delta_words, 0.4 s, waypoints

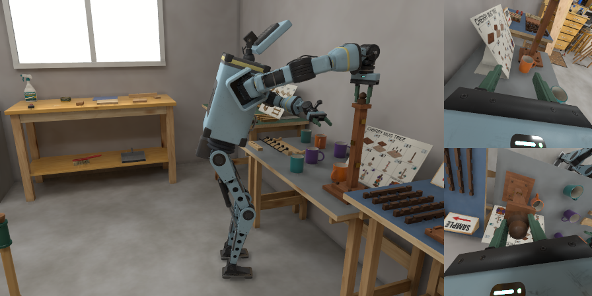R 635 241 1513, 0 100 1, -72 -1 70, 41. L 620 460 1973, 29 31 -91, -95 -1 -31, 66. Base. Camera 706, 0 29 96, 100 0 0

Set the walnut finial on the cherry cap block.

R down 3 tipaway 0 open 11 L right 0 B500500500
